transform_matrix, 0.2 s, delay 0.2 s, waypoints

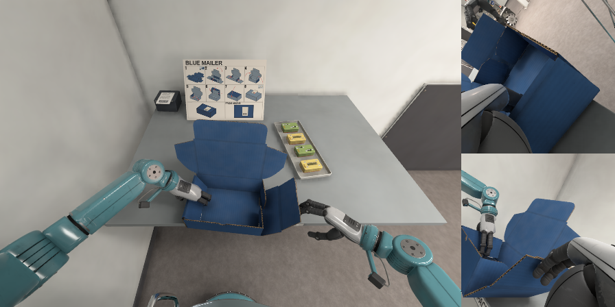R 337 -225 91, 24 60 -76, 67 46 57, 58, tips 15 10 124, 21 83 125, 4 83 125. L 447 137 21, 21 3 -98, 12 99 6, 75, tips 15 -2 124, 21 -92 125, 4 -92 126. Base. Head 0 48. Camera 118 0 645, 67 0 -74, 0 -100 0
right matrix: -0.699 0.675 0.238 0.337 0.652 0.464 0.600 -0.225 0.295 0.574 -0.764 0.091; gripper: 0.058; thumb: 0.015 0.010 0.124; index: 0.021 0.083 0.125; middle: 0.004 0.083 0.125
left matrix: -0.969 0.123 0.215 0.447 0.134 0.990 0.035 0.137 -0.208 0.062 -0.976 0.021; gripper: 0.075; thumb: 0.015 -0.002 0.124; index: 0.021 -0.092 0.125; middle: 0.004 -0.092 0.126
base: 0.000 0.000 0.000
head: 0.002 0.841

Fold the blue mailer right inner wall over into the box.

right matrix: -0.862 0.460 0.215 0.364 0.497 0.680 0.538 -0.200 0.101 0.571 -0.815 0.114; gripper: 0.057; index: 0.020 0.084 0.125; middle: 0.005 0.083 0.125
left matrix: -0.969 0.117 0.216 0.446 0.137 0.987 0.080 0.139 -0.204 0.107 -0.973 0.007; gripper: 0.079; thumb: 0.015 -0.001 0.124; index: 0.022 -0.102 0.124; middle: 0.005 -0.090 0.125
